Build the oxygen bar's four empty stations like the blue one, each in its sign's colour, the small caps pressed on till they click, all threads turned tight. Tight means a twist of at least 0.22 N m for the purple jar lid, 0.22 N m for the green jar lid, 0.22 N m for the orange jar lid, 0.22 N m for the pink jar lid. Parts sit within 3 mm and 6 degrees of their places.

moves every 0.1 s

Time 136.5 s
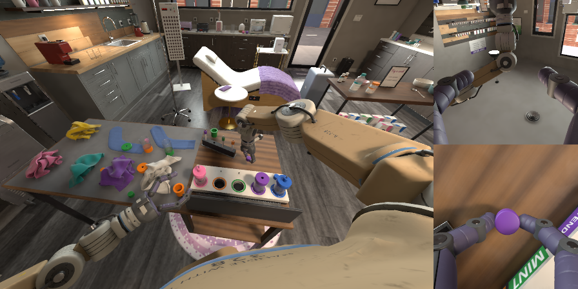C546 R544656377519597513546503411020t500483645i500520646e557561332 L470610312573500568432500573069t500543646i500458647e385588229 E478546

R499489483496544502500
R499490483496545501500
R500491483496545499500e478494498
R500492483496544496500e476492496
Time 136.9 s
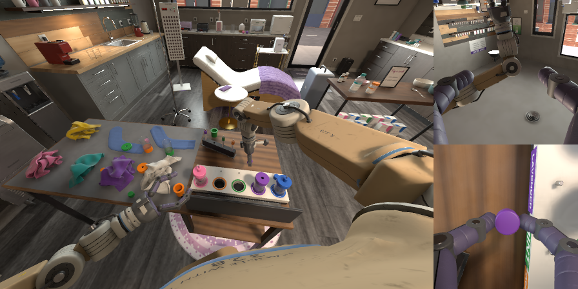C546 R544650368520598495484498401020t500483645i500520646e552560331 L470610312573500568432500573069t500543646i500458647e385588229 E478546

R500492485497542494500e477493495
R500493487497540493500e478495495
R500495491498531494500e483496496
R500498495498520496500e488497497
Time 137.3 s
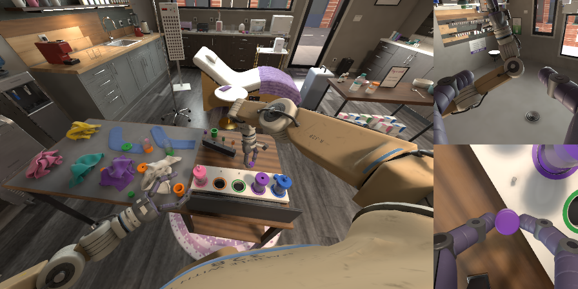C546 R544646360522596480432500426020t500483645i500520646e546559330 L470610312573500568432500573069t500543646i500458647e385589229 E478546

R500500500499510498500e491497498
R500502503499504499500
hold
hold
